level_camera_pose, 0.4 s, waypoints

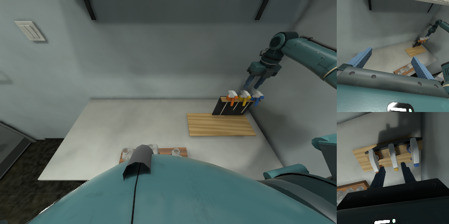R 433 359 483, -1 100 1, 100 1 -1, 44. L -452 37 153, 49 42 76, 83 1 -55, 110. Base. Head -11 50. Camera 656, 0 76 65, 100 0 0
R608590371499600501600501499044 L387509288549542576583501445110 B500500500 E500500

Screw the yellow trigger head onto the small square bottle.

R609597375499600502600501499044 E502497
